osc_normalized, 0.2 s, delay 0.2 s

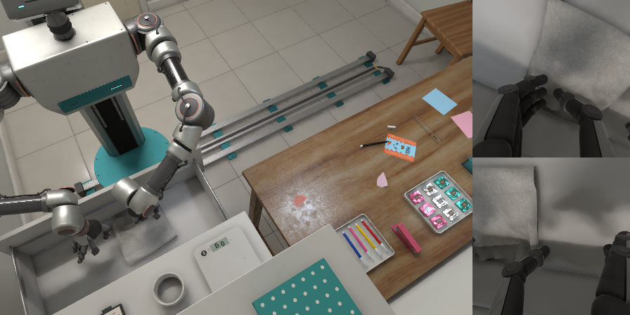R 522 -215 660, 2 12 -99, 13 -99 -11, 83, tips 0 -11 145, 23 100 132, 0 89 139, -23 99 132. L 515 -39 654, -1 5 -100, 38 -93 -5, 10, tips 0 13 145, 23 -15 147, 0 -15 147, -23 -15 147. Base. Camera 1050 30 1857, -42 25 -87, 51 86 1

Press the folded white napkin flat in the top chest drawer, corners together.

[0.000, 0.000, 0.000, 0.000, 0.000, 0.000, -0.32, 0.000, 0.000, 0.000, 0.000, 0.000, 0.000, 0.000, 0.000, 0.000, 0.000, 0.000, 0.000, -0.031, -0.054, -0.005, 0.027, 0.006, -0.110, 0.85, 0.000, 0.000, 0.000, 0.000, 0.000, 0.000, 0.000, 0.000, 0.000, 0.000, 0.000, 0.000, 0.000, 0.000, 0.000]
